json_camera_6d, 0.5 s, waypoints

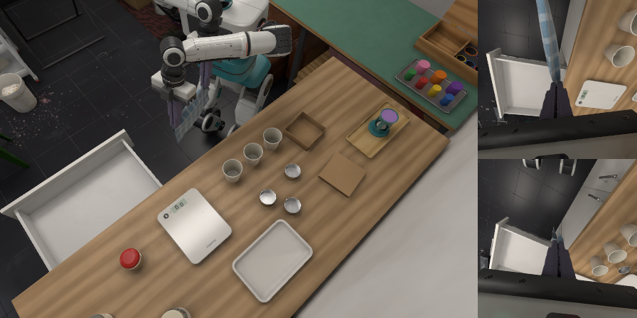R -120 -271 1066, -13 64 76, 88 43 -21, 2. L -211 -121 990, -13 64 76, 88 43 -20, 2. Base. Camera 1932, 1 -45 -90
{"right": {"position": [-0.120, -0.271, 1.066], "rotation": [0.461, -0.639, 0.616, 0.877, 0.433, -0.207], "gripper": 0.002}, "left": {"position": [-0.211, -0.121, 0.990], "rotation": [0.457, -0.640, 0.618, 0.879, 0.430, -0.205], "gripper": 0.002}, "base": [0.000, 0.000, 0.000]}

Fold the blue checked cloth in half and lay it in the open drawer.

{"right": {"position": [-0.121, -0.271, 1.066], "rotation": [0.462, -0.640, 0.614, 0.877, 0.434, -0.207], "gripper": 0.001}, "left": {"position": [-0.212, -0.121, 0.990], "rotation": [0.458, -0.640, 0.617, 0.879, 0.431, -0.205], "gripper": 0.000}, "base": [0.146, -0.007, -0.097]}
